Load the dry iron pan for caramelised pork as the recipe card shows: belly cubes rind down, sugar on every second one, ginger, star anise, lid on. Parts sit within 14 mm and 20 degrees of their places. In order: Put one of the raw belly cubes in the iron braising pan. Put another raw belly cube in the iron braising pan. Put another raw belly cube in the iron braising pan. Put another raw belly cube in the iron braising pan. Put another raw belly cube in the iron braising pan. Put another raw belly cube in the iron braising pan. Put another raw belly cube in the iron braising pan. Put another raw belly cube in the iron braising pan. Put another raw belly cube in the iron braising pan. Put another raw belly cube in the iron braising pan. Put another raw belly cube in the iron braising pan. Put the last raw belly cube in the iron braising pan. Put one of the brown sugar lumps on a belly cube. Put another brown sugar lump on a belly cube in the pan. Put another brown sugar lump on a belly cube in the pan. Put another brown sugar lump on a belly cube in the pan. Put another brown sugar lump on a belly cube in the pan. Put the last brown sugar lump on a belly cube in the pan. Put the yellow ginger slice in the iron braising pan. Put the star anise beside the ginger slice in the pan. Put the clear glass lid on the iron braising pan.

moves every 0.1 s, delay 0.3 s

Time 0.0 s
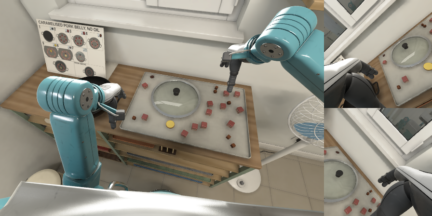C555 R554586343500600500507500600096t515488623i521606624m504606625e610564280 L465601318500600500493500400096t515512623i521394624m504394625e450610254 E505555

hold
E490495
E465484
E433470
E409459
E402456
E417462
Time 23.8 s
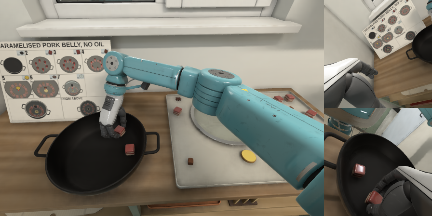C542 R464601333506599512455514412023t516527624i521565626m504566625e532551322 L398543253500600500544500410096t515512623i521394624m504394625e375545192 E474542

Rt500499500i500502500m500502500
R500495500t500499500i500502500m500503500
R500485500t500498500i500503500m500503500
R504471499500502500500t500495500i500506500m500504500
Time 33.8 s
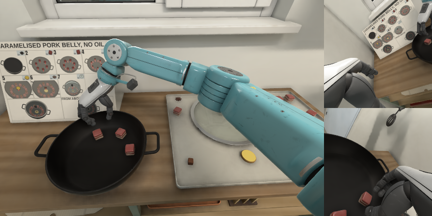C542 R453586336498600499409498458035t515522624i521571626m504572626e540549324 L398543253500600500544500410096t515512623i521394624m504394625e375546192 E474542

R561500521499524505500e568502486
R561500521500525504500e564499480
R561502521500525504500e560497475
R560503521501524504500
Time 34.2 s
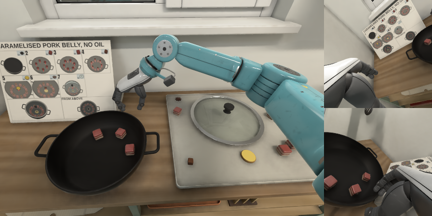C542 R478582345491600500401491493039t515520625i521573626m504574626e572550325 L398543253500600500544500410096t515512623i521394624m504394625e375546192 E474542

R558506520501523504500
R550508517501520503500
R540510513501516503500
R526511509501511502500
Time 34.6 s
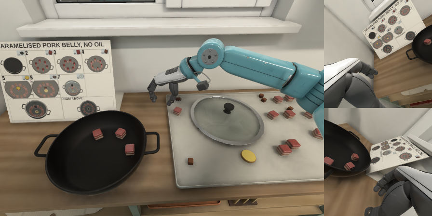C542 R504583355485599505406484529039t515520625i521573626m504574626e598549315 L398543253500600500544500410096t515512623i521394624m504394625e375546192 E474542

R515511505500506500500
R506508502
R502503501500501500500
hold
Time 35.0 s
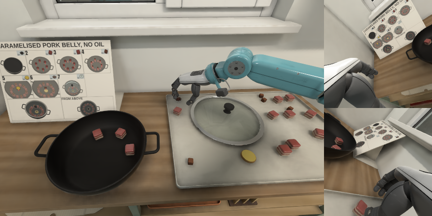C542 R521586361482598511416479551039t515520625i521573626m504574626e611547306 L398543253500600500544500410096t515512623i521394624m504394625e375546192 E474542

hold
hold
R496505502
R492512503
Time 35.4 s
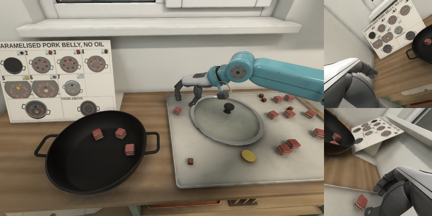C542 R522588361482598511418479553039t515520625i521573626m504574626e612548305 L398543253500600500544500410096t515512623i521394624m504394625e375545192 E474542

R489520504
R488525505
R491525504
R494521502t500504500i500497500m500496500
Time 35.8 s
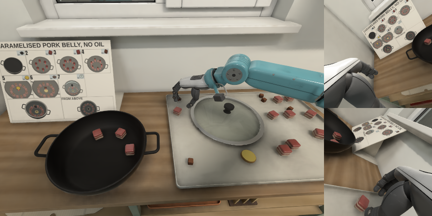C542 R520592362482598511418479553039t515520625i521573626m504574626e610549306 L398543253500600500544500410096t515512623i521394624m504394625e375545192 E474542

R498515501t500506500i500494500m500494500
R499511500t500506500m500494500
Rt500505500i500494500m500494500
Rt500505500i500494500m500494500
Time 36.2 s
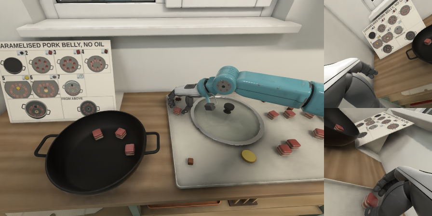C542 R517601364482598511418479553035t515521625i521572626m504572626e607553308 L398543253500600500544500410096t515512623i521394624m504394625e375545192 E474542

Rt500501499i500498499m500499499
R501499500t500507498i500496498m500498498
R501491500500499500500t501512497i500494498m501497498
R499478499t501514496i500492498m501496498
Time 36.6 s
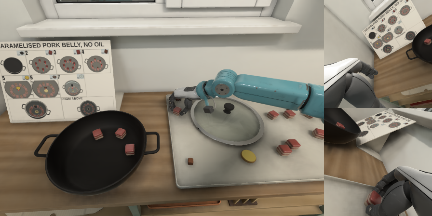C542 R517603364482598511418479553026t515525625i521566626m504566626e606554308 L398543253500600500544500410096t515512623i521394624m504394625e375545192 E474542

R491463495500498500500m500496499e498487504
R481454490500496500500t501513497
R467459481500493500500t501512497i499492498
R456470474500491500500m500495499
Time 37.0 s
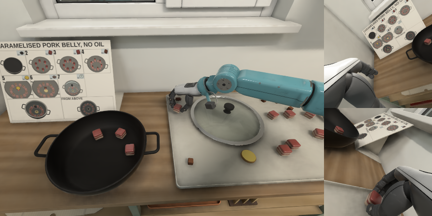C542 R516597363482598511417479552024t515527624i522566625m504566625e607552308 L398543253500600500544500410096t515512623i521394624m504394625e375545192 E474542

R449482470500490500500
R446490469500489500500
R444496468500488500500e459501521
R444499468500488500500
